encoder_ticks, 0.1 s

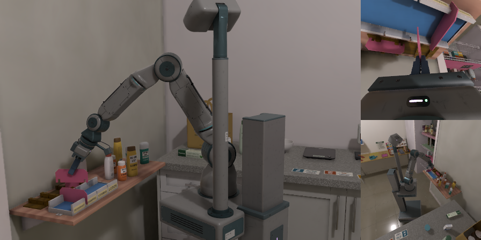R joints -58 24 -17 110 27 17 -26, 474 404 1054, 36 37 -86, -72 70 0, 2. Torso joints 573. Base. Camera -866 1088 1501, 71 -68 -17, -69 -72 -2
1386,2319,1850,3305,2356,2244,1758,2,573,0,0,2048

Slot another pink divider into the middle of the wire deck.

1256,2324,1722,3341,2321,2222,1913,0,573,0,0,2048
